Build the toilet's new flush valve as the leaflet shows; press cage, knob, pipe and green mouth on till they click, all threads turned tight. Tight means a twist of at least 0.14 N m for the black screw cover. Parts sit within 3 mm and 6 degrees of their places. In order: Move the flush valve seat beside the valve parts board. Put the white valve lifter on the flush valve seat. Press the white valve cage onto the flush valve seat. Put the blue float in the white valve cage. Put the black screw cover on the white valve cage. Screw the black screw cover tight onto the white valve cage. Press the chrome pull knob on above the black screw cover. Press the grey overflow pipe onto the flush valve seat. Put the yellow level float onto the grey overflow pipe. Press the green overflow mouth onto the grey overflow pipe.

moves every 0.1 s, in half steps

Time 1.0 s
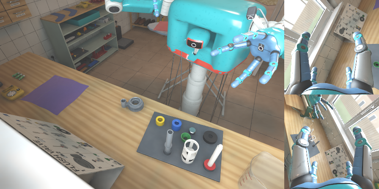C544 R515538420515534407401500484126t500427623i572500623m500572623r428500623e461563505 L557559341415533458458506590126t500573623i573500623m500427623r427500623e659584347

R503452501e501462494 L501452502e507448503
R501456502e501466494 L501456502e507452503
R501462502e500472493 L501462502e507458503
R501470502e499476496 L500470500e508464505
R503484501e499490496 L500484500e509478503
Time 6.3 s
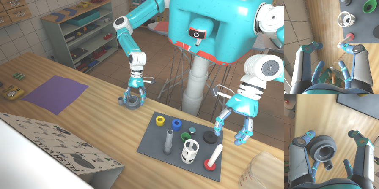C544 R487658411490593464420471448107t500440624i560500623m500560623r439500620e470596497 L564614327468584456477539589062t500538623i538500623m500462623r463500624e652577345

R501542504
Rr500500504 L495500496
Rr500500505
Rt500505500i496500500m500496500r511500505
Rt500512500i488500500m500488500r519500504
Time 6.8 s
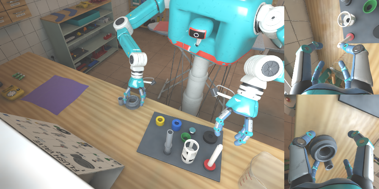C544 R487658411488593466420471448103t500442624i558500623m500558623r441500620e471596496 L564614327468584456478539589062t500538623i538500623m500462623r463500624e652577345

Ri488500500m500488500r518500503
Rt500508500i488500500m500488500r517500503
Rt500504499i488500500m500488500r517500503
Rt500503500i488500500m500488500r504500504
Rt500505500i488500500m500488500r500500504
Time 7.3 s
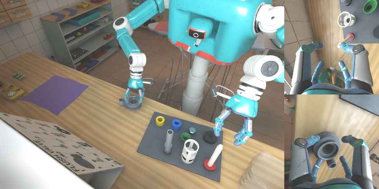C544 R486659411489593466420471448075t500453623i541500623m500541623r456500619e471597497 L564614326468584456478539589062t500538623i538500623m500462623r463500624e652577345

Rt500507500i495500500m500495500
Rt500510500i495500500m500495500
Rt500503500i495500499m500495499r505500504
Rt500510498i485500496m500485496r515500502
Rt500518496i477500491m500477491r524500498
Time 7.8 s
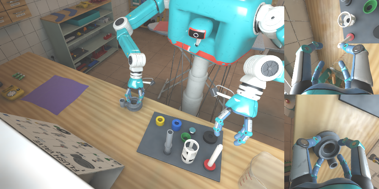C544 R486659411490593465419472448057t500457623i527500621m500527621r462500619e471597497 L564614327468584456478539589062t500538623i538500623m500462623r463500624e652577345

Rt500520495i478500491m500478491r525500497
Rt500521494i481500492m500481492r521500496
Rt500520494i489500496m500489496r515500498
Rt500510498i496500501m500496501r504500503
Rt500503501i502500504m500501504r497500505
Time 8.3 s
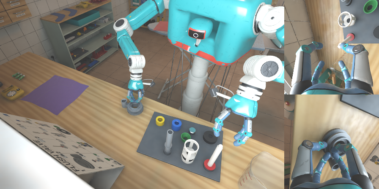C544 R487662411492593463419473448020t500476619i508500614m500509615r488500614e471599498 L563614326468584456478539590062t500538623i538500623m500462623r463500624e652577345

Rt500500501i505500504m500503504r494500505
R500502500t500492503i515500507m500514507r485500508
R500498500t500477503i534500508m500534508r466500509
R500494500t500467502i546500505m500546505r454500508
R498494504t500473500i538500501m500539501r452500505
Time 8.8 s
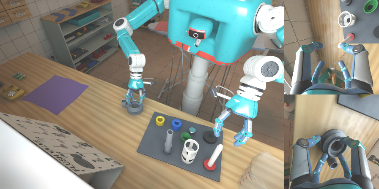C544 R488659410493592462419473448081t500449624i544500626m500544626r474500621e471598498 L564614326468584456478539590062t500538623i538500623m500462623r463500624e652577345

R497496507i525500498m500524498r451500500
R495500508r451500495
R496500505i504500499r453500492
R497500502r467500493
R499486496502500499500r503500501
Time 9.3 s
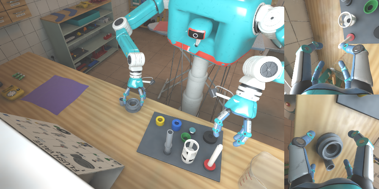C544 R487658410493593463419474448107t500440623i560500623m500560623r421500617e470597498 L563615326468584456478538590062t500538623i538500623m500462623r463500624e652577345

R503486493506500498500r516500505
R501488490508500497500r517500505
R500492488508500497500r510500503
R500492488507500500500r505500501
R501492490507500500500
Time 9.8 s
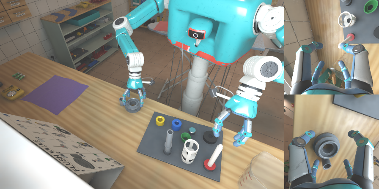C544 R487656408494595470418478447107t500440623i560500623m500560623r439500623e471595493 L563615326468584456478539590062t500538623i538500623m500462623r463500624e652577345

R501492490506500498500
R501492490506500498500
R501492490507500500500
R501492490507500500500 L501498502
R501494494
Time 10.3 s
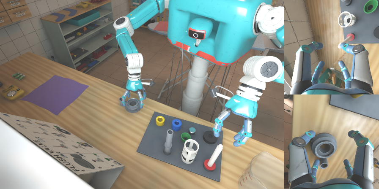C544 R487655405496597476418483445107t500440623i560500623m500560623r439500623e473593487 L563615326468584456478538590062t500538623i538500623m500462623r463500624e652577345

hold
hold
hold
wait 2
R498500501
hold
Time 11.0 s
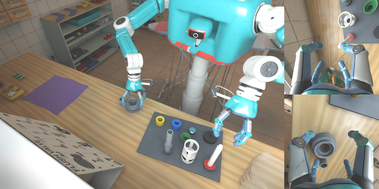C544 R486655405495597476418483445107t500440623i560500623m500560623r439500623e474593487 L563615326468584456478539590062t500538623i538500623m500462623r463500624e652577345

hold
hold
R494502516
R486510526e488502525
R486520523e491504520
R493524512
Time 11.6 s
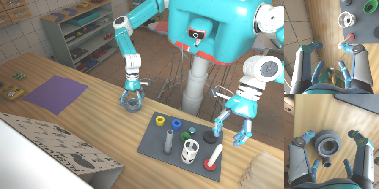C544 R484658409496597476418483445107t500440623i560500623m500560623r440500623e472593491 L563614326468584456478539590062t500538623i538500623m500462623r463500624e652577345

R498528504
R501526502
R501516502
hold
hold
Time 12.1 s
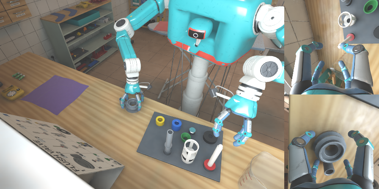C544 R484663409496597476418483445107t500440623i560500623m500560623r440500623e473596491 L563615326468584456478538590062t500538623i538500623m500462623r463500624e652577345

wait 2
Rt500503500i496500500m500496500r505500500
Rt500511500i488500500m500488500r513500500
hold
Rt500509500i489500500m500488500r512500500
Rt500505500i488500500m500488500r512500500
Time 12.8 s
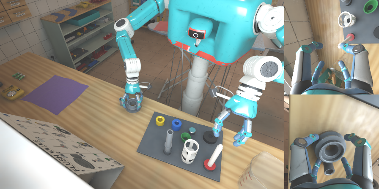C544 R484663409496597476418483445083t500451623i547500623m500547623r452500623e473596491 L563615326468584456478539590062t500538623i538500623m500462623r463500624e652577345

Rt500499500i488500500m500488500r499500500
Rt500491500i488500500m500488500r497500500
Rt500499500i495500499m500495499r506500500
Rt500505500i493500498m500493498r512500499
Rt500510500i491500498m500491498r515500499
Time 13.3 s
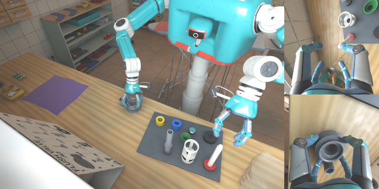C544 R484663409495597476418483446074t500451623i539500623m500538622r455500623e473596491 L563615326468584456478539590062t500538623i538500623m500462623r463500624e652577345

Rt500509499i490500498m500490498r515500498
Rr515500498
Rt500505499i489500498m500490498r516500497
R503498501t500506500i487500498m500488498r518500497
R503476501t500507500i486500498m500487498r519500497
R504450499499502498500t500508500i484500497m500485497r520500497
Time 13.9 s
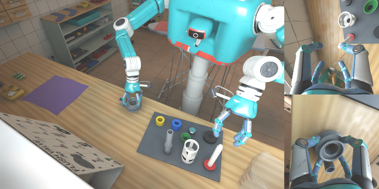C544 R484660409495597476418483446067t500455623i539500623m500535622r458500623e473595491 L563615326468584456478538590062t500538623i538500623m500462623r463500624e652577345

R507430493501516497500t500508499i483500496m500486497r519500496
R516426487503534498500t500510499i481500495m500486497r521500496
R521446477506556498500t500511498i479500494m500484496r522500495
R525472472506574498500t500512498i478500493m500483495r523500494e530492447
R525488469504582499500t500513498i477500493m500482495r525500494e538498442
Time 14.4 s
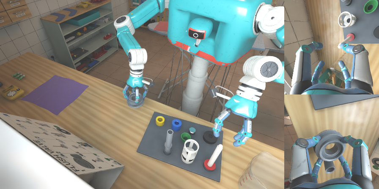C544 R488647403488598484402486489066t500456623i539500623m500535622r458500623e475590483 L563615326468584456478539590062t500538623i538500623m500462623r463500624e652577345

R528494470503584501500t500514498i475500492m500481494r526500493e546502442
R528500470499584503500i474500491m500479493r527500492e551506446
R526504471497580507500t500516497i473500491m500478493r528500492
R522516476495568508500
R519530481496552505500
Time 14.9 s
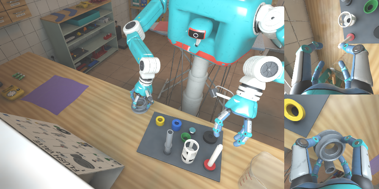C544 R494650396477597496419483556066t500456623i539500623m500535622r458500623e488591469 L563615326468584456478539590062t500538623i538500623m500462623r463500624e652577345

R512542490498530504500
R507544496498510501500
R502536499
R501528502
R501518502
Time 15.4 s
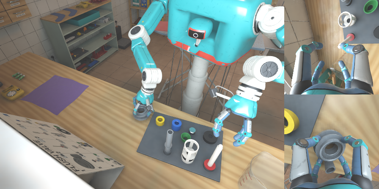C544 R495661395476597497424483563066t500456623i539500623m500535622r458500623e495596466 L563615326468584456478538590062t500538623i538500623m500462623r463500624e652577345

R501512502
R501510502
R501508502i473499491m501479493r528499492
R501508502i473499491m501479493r528499492
Ri473499491m501479494r528499492
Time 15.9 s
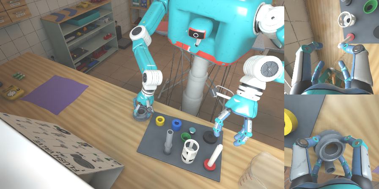C544 R495662394475597498424482563066t500456623i539500623m500535622r458500623e496597466 L564615326468584456478539590062t500538623i538500623m500462623r463500624e652577345

Ri473499491m501479494r528499492
Ri473498491m501479494r528498492
Rt500512498i479499494m501484496r522499495 L500500500t500495500i496500500m500504500r505500500
Rt500504500i493500499m500494499r508500499 L502518503i495500500m500505500r506500500
R499504503t500499500i501500500m500501500r499500500 L503538508t500494500i495500500m500505500
Rt500498500i502500500m500502500r498500500 L501548509t500494500i495500500m500505500r505500500
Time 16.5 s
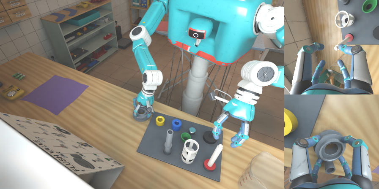C544 R495663394475597498424482563068t500454623i540500623m500535621r457500623e497597466 L564620327468584456478538590052t500532623i533500623m500467623r468500623e653579345

R499502503t500497500i504500500m500504501r497500500 L502550506t500498500i497500500m500503500r501500500
R499500503t500496500i505500500m500505501r496500500 L500550500t500492498i488500497m500512497r512500497
R501494502m500505501r496500500 L495546496t500499500i497500500m500503500r502500500
R501470502t500499500i505500500m500507501 L493538493t500494499i492500498m500508498r509500498
R498440501t500502500m500507501r499500500e477472501 L495530492t500502501i503500501m500497501r497500501
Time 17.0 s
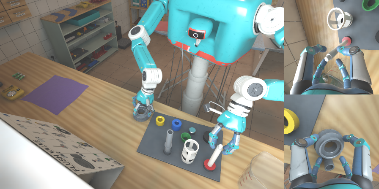C544 R495660395476597497424483563077t500450623i545500623m500541622r453500623e495597466 L563632327468584456478538590039t500526623i526500622m500474622r475500623e652586347

R483414504498498501500m500506501e461458506 L498514497500500500500
R461402506495494503500
R424428511488486508500m500502500
R391462516482480512500 L501496502t500501500
R380482521479476511500m500501500 Lr499500500
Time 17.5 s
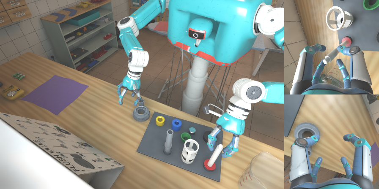C544 R476641397470594484418484555081t500452623i547500623m500547623r453500623e481588475 L562635326468584456478538590044t500528623i529500623m500471623r472500623e652588347

R379484526480476513500e437490579
R387484547487474516500
R402484569492472517500
R424484592496472519500
R450482611500474522500e455482622
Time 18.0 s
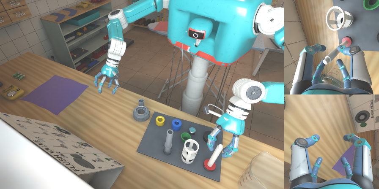C544 R450638412463587468410476537081t500452623i547500623m500547623r453500623e465586501 L562635326468584456478538590044t500529623i529500623m500471623r471500623e652588347

R483482621501478521500
R507486624502482518500
R520488626501484516500
R523488619501484516500
R521488594502486513500e506474594
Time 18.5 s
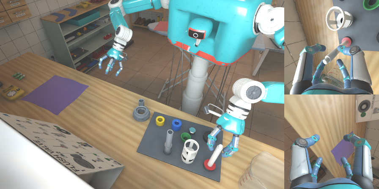C544 R452634447454580460411458519081t500452623i547500623m500547623r453500623e461581535 L562635326468584456478538590044t500529623i529500623m500471623r471500623e652588347

R515492564503490508500e506474561
R509496532
hold
R500498500
hold
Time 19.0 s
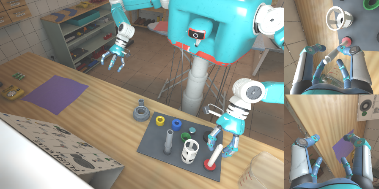C544 R453633453454579460411456515081t500452623i547500623m500547623r453500623e462577544 L562635326468584456478538590044t500529623i529500623m500471623r471500623e652588347

R501496502498500501500 Lt500495500i496500500m500504500r504500500
L501500502t500487500i488500500m500512500r512500500
L501502502r512500500
L500502500t500491500i488500500m500512500r512500500
L502500499t500494500i494500500m500506500r506500500
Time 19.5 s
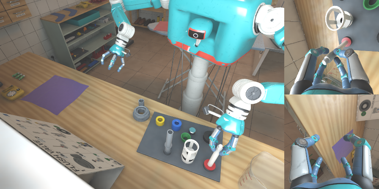C544 R453633453453579459412456516081t500452623i547500623m500547623r453500623e462577544 L562635326468584456478538590019t500516624i517500623m500483624r483500624e652588347

Lt500498500
L501498502t500494497i493500496m500508496r508500496
Lt500490494i486500492m500515492r515500492
Lt500489493i485500491m500516490r516500490
Lt500489493i484500491m500517490r517500490
Lt500488494i484500491m500517490r518500490
L501492502t500488494m500517490r518500490
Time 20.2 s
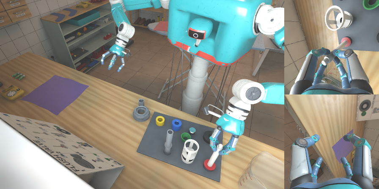C544 R453633453453579459412456516081t500452623i547500623m500547623r453500623e462577544 L563636326468584456478538590015t500513622i514500622m500485622r486500622e652588347

L501468502
L501438502
L501414502
L501400502e493460490
L494396509
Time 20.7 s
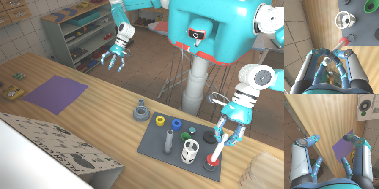C544 R453633453453579459412456516081t500452623i547500623m500547623r453500623e462577544 L562619326468584456478538590014t500513622i514500622m500486622r486500622e652580345

L481404522502502499500
L455436548502510496500
L430470572502518496500
L416488583504520495500
L414494587504520495500
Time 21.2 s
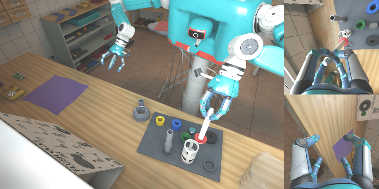C544 R453633453453579459412456516081t500452623i547500623m500547623r453500623e462577544 L548604340466586462489537592014t500513622i514500622m500486622r486500622e633578341

L414496587502518496500
L415498589502518496500
L414498587503520498500e392492518
L415496586503520498500e400484522
L415496586503520498500
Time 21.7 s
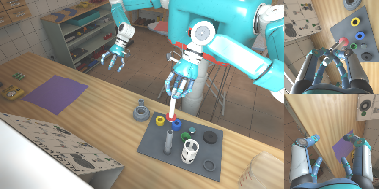C544 R453633453453579459412456516081t500452623i547500623m500547623r453500623e462577544 L526604362463588469505535594014t500513622i514500622m500486622r486500622e603578345

L415496589503520498500
L415498589503520498500
L417498585502520499500
L423508579503520501500
L434520567503518501500e442510547
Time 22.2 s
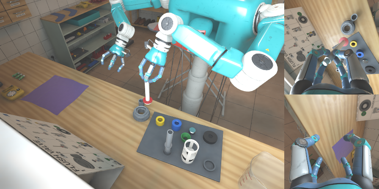C544 R453633453453579459412456516081t500452623i547500623m500547623r453500623e462577544 L501605388460590480525532591014t500513622i514500622m500486622r486500622e579576358

L459542543e469524532
L483558521500504500500e490536518
L496562505
L500554500t500492496i490500496m499511495r512500494
L501530502m499511495
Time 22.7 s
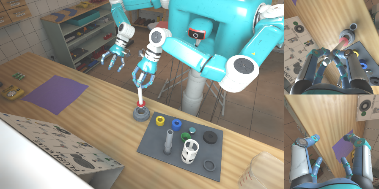C544 R453633453453579459412456516081t500452623i547500623m500547623r453500623e462577544 L495620394460590482530531590014t500513623i514500622m500486622r486500622e575584363

R501498502 Lm499511495
L503498501t500491495i489500494m499511494
hold
hold
hold
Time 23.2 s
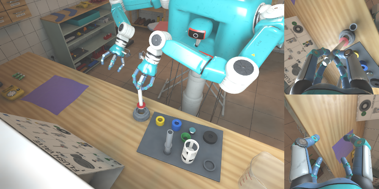C544 R453633453453579459412456516081t500452623i547500623m500547623r453500623e462577544 L495621394460590482530531590015t500513622i514500622m500485622r486500623e575584363

L505510504499500506500
L506522506498500508500
L505524504
L501520502499500503500
L501518502
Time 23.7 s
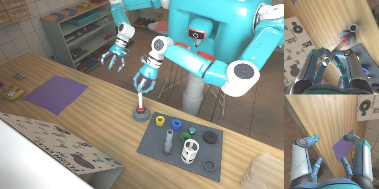C544 R453633453454579459412456516081t500452623i547500623m500547623r453500623e462577544 L496627395456588482528533590015t500513622i514500622m500485622r486500623e577588362

L501516502
L501514502
L501516502i490500495
L501516502
L503516501
